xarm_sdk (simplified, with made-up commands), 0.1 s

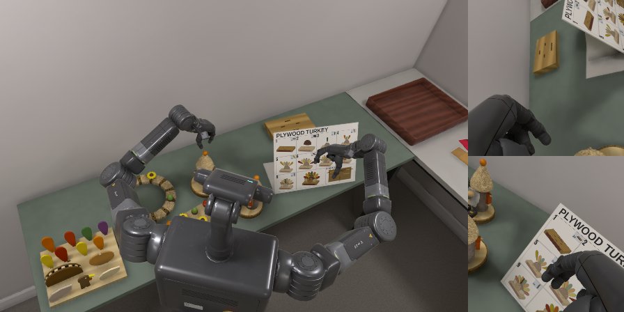R 563 -311 264, -20 16 -97, 67 74 -1, 78, tips 15 0 125, 24 93 126, 6 93 125, -10 40 66, -21 39 59. L 565 174 265, 0 0 -100, -84 55 0, 17, tips 15 -24 124, 15 -69 126, 6 -44 75, -10 -40 66, -21 -39 59. Base. Camera -435 -59 1374, 65 7 -75, 20 -98 7
right.set_servo_cartesian([563.3, -310.6, 264.5, -179.2, -14.9, 137.7])
right.set_gripper_position(686)
right.move_thumb(14.9, 0.4, 124.8)
right.move_index(23.7, 93.0, 125.6)
right.move_middle(6.3, 92.8, 125.3)
right.move_ring(-9.9, 40.3, 65.9)
right.move_little(-21.1, 38.9, 59.4)
left.set_servo_cartesian([565.5, 174.0, 265.3, 179.9, -0.3, -123.2])
left.set_gripper_position(152)
left.move_thumb(14.8, -24.4, 124.0)
left.move_index(15.0, -69.4, 125.7)
left.move_middle(6.4, -43.7, 74.5)
left.move_ring(-9.8, -40.4, 65.7)
left.move_little(-21.5, -39.2, 59.4)
base.move(0.0, 0.0, 0.0)

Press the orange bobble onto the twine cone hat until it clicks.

right.set_servo_cartesian([563.5, -310.3, 264.2, -179.2, -14.9, 137.7])
right.set_gripper_position(683)
right.move_thumb(15.0, 0.4, 124.8)
right.move_index(23.7, 93.1, 125.6)
right.move_middle(6.3, 93.0, 125.3)
right.move_ring(-10.0, 40.2, 65.3)
right.move_little(-20.8, 39.0, 59.2)
left.set_servo_cartesian([566.3, 174.3, 265.0, 179.9, -0.3, -123.1])
left.set_gripper_position(151)
left.move_thumb(14.5, -25.0, 124.1)
left.move_index(14.3, -69.5, 126.4)
left.move_middle(6.4, -43.7, 74.6)
left.move_little(-21.2, -39.2, 59.5)
base.move(0.1, 0.1, 0.0)
